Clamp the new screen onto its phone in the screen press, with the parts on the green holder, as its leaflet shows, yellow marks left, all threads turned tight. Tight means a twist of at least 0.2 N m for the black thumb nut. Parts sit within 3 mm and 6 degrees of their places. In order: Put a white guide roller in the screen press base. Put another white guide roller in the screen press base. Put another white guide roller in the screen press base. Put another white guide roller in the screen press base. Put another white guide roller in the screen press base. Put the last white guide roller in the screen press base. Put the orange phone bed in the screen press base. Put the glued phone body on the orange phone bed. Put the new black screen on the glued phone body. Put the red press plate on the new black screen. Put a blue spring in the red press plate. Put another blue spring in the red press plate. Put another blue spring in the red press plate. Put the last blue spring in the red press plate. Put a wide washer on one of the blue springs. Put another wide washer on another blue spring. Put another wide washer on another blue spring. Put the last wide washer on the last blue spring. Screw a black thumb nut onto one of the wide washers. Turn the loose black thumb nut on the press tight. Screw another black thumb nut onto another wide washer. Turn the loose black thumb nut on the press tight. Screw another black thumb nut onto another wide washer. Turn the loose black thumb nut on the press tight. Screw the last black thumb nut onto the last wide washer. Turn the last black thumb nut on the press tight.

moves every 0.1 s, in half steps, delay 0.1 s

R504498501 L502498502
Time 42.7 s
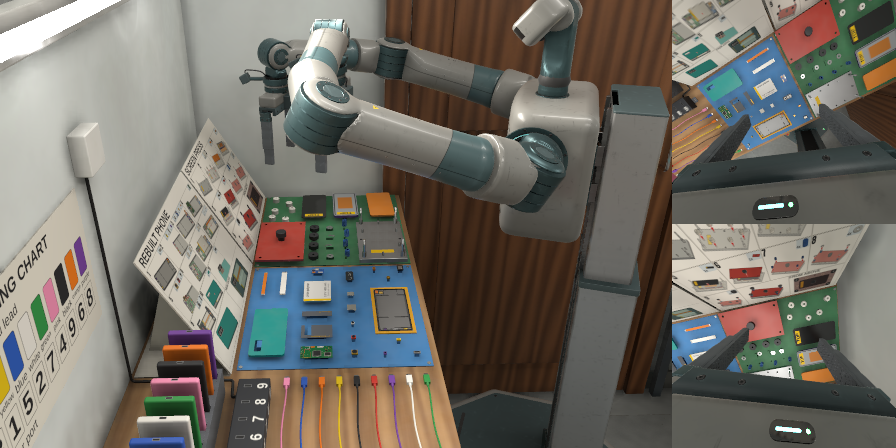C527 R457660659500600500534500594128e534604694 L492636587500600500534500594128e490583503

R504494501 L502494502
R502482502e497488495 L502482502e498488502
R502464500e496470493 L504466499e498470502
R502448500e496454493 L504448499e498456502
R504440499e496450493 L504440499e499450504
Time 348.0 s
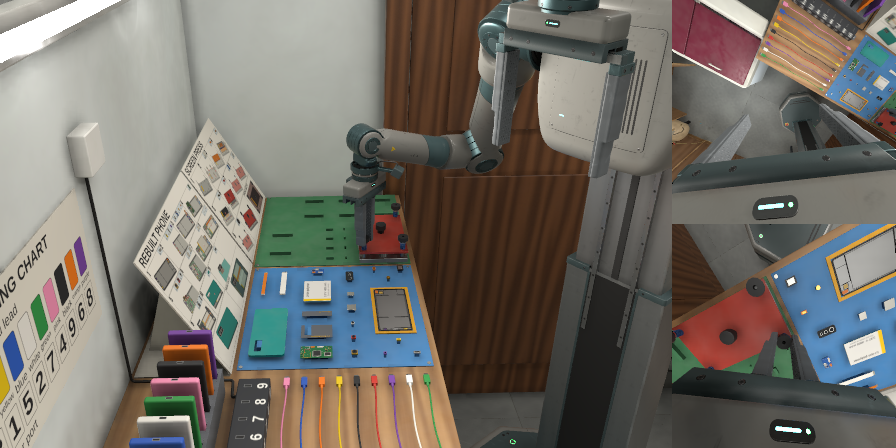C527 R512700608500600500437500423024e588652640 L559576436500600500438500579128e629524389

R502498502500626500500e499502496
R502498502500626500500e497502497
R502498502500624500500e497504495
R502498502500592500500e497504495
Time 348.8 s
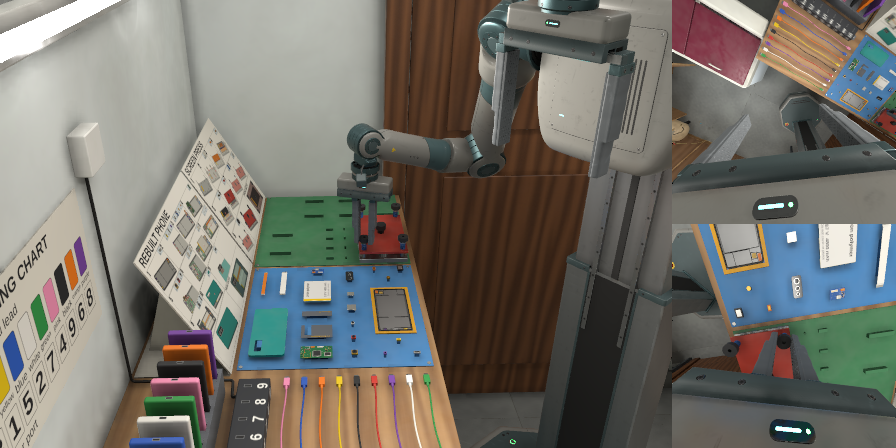C527 R511700608500600500404500529024e589653638 L559576436500600500438500579128e629524389

R504498501500540500500e494494510
R504498501500572498500e491488516
R504498501500566498500e491490514
R504498501500538498500
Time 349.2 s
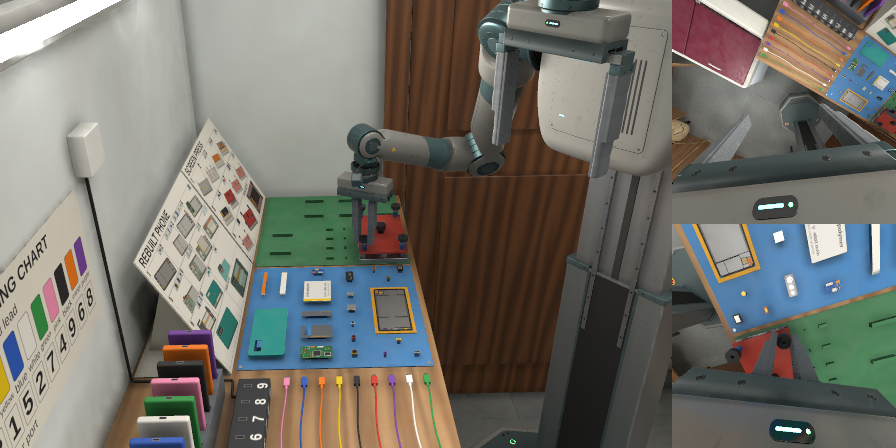C527 R511700608499600500412500547024e588652640 L559576436500600500438500579128e629524389

hold
hold
hold
R504498501500502500512
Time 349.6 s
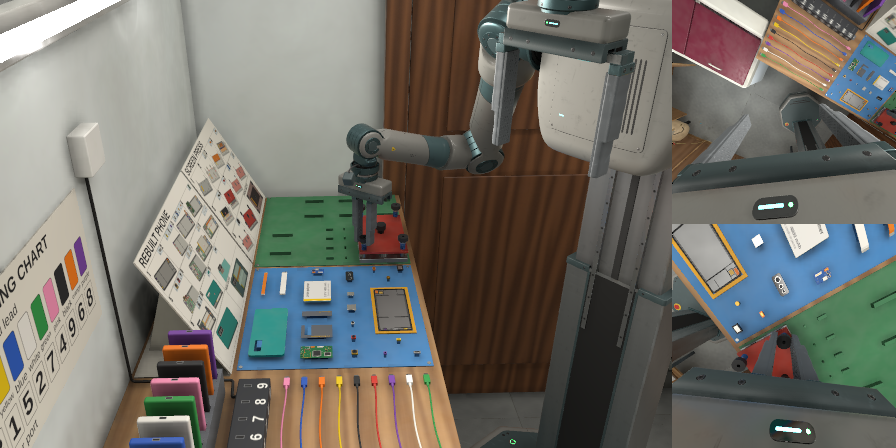C527 R511700608500600500420500560025e588652641 L559576436500600500438500579128e629524389

hold
hold
hold
R500496500
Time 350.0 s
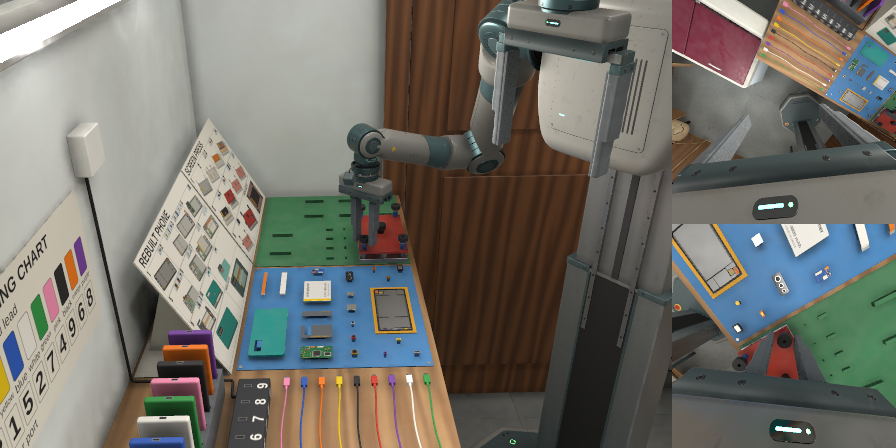C527 R512700608500600500420500561037e588652640 L559576436500600500438500579128e629524389

R500480500e484486522
R503460503e478470540
R517442521e491462551
R534436543e515446564
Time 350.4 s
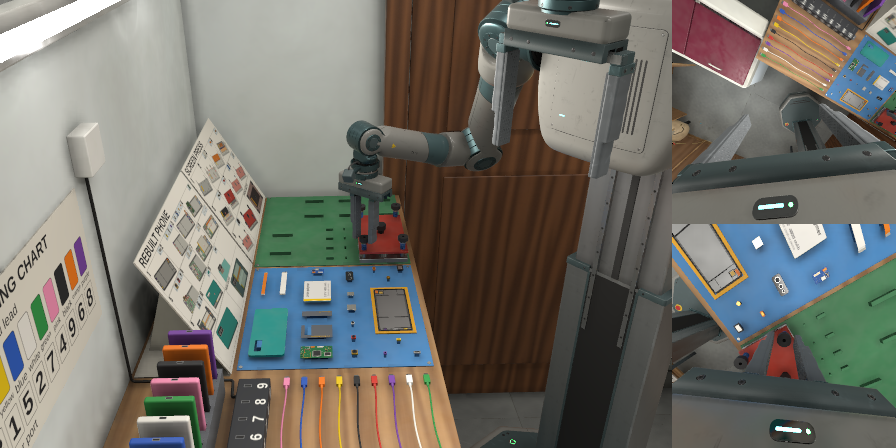C527 R511697608500600500421500561037e587649644 L559576436500600500438500579128e629524389

R560446564e552432574
R581460578e588428564
R599474582e619434545
R606478580e635448515
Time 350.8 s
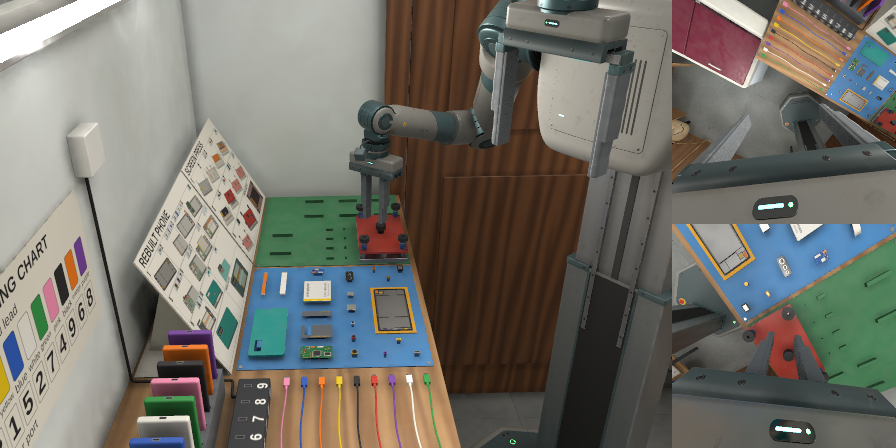C527 R520688618500600500421500561037e595639656 L559576436500600500438500579128e629524389

R610482578e641452497
R609484574e639446491
R603488567e627440490
R593488559e613454474
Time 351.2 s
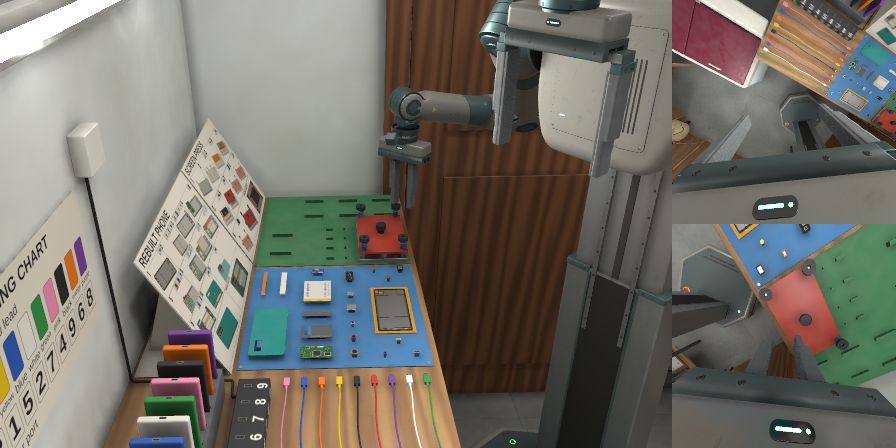C527 R540684632500600499420500561037e620629656 L559576436500600500438500579128e629524389

R577490548e591480459
R559494536e567490460
R535498521
hold
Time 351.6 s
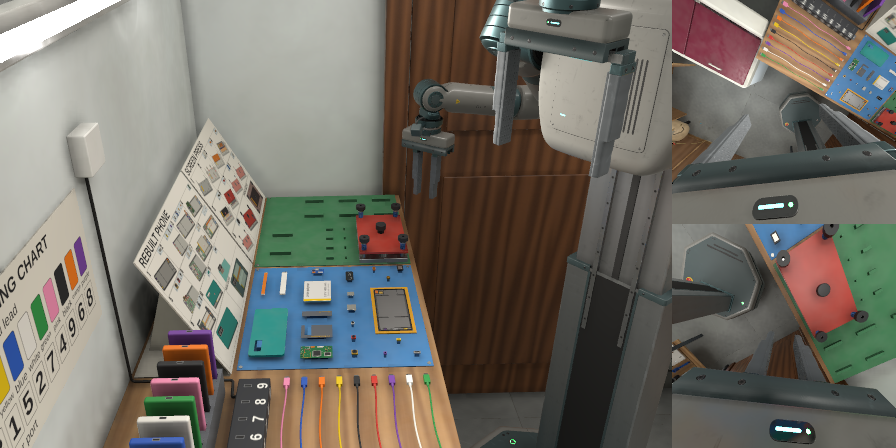C527 R555683641500600499421500561037e640622650 L560576436500600500438500579128e628524389

hold
hold
R502498502
R502498502
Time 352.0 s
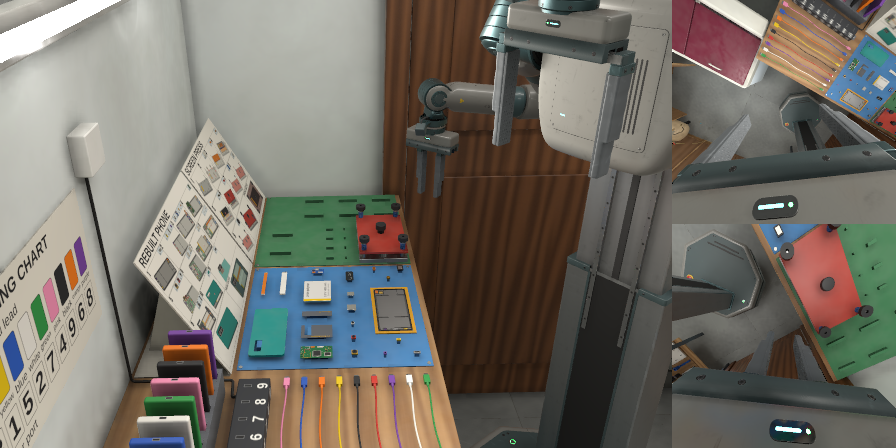C527 R556683642500600500420500561037e640622649 L559576436500600500438500579128e628524389

hold
hold
hold
hold
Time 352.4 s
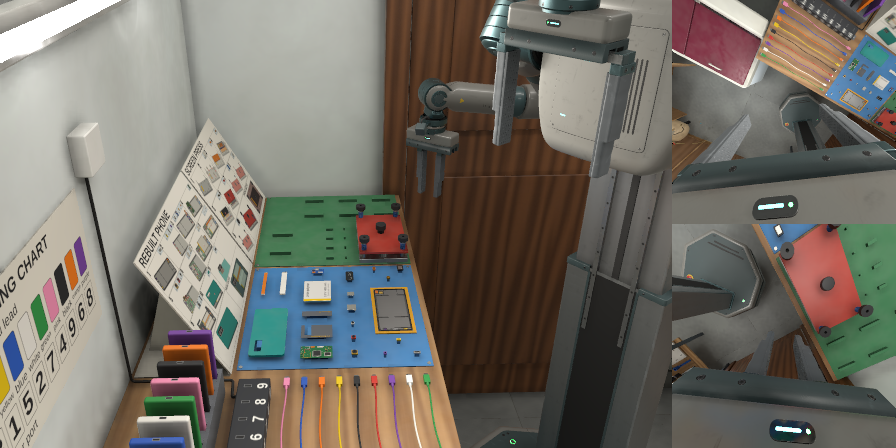C527 R556683642500600500421500561037e640622650 L559576436500600500438500579128e628524389

hold
hold
hold
hold
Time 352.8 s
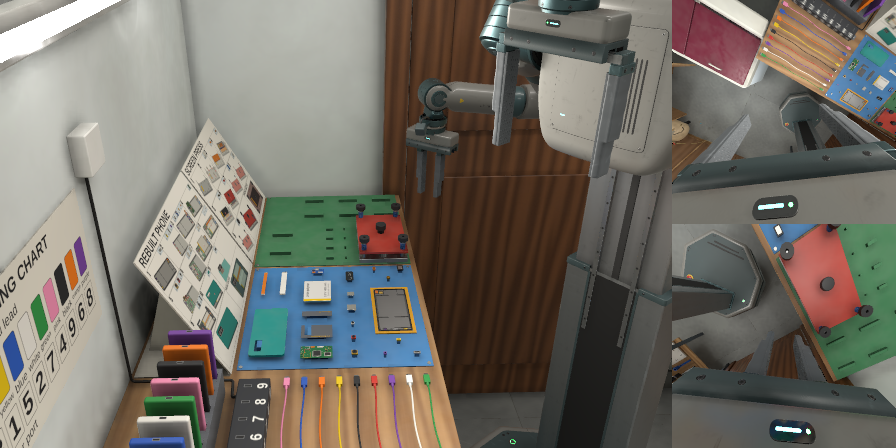C527 R556683642500600500421500561037e640622650 L559576436500600500438500579128e628524389

hold
hold
hold
hold
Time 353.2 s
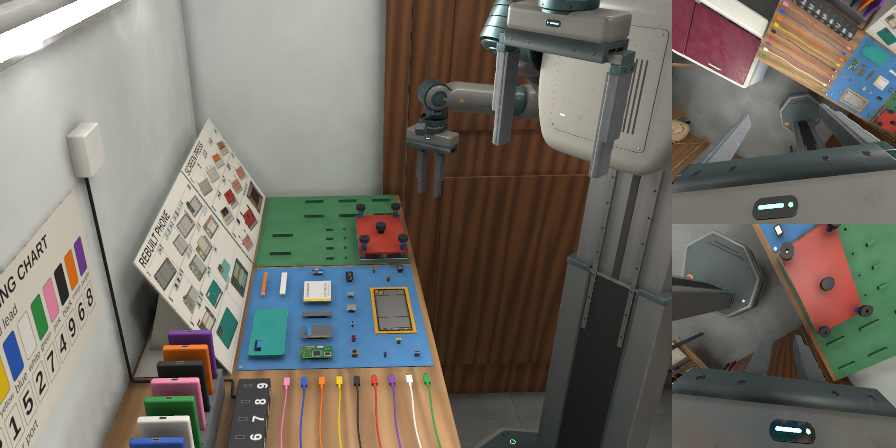C527 R556683642500600500421500561037e640622650 L559576436500600500438500579128e628524389

done
